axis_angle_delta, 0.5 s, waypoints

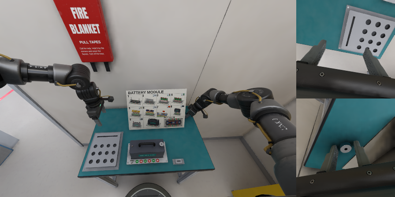R 637 -339 0, 13 28 -95, -73 68 10, 36. L 500 260 195, 0 0 -100, -100 -1 0, 84. Base. Head -2 45. Camera 132 -3 710, 71 -2 -70, -3 -100 0

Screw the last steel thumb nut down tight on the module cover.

right position: -0.2 -0.1 0.3; gripper: 1.4
left position: 0.0 0.0 0.0; rotation: 0.22 -0.69 0.69 0.2
base: 0.0 0.0 0.0
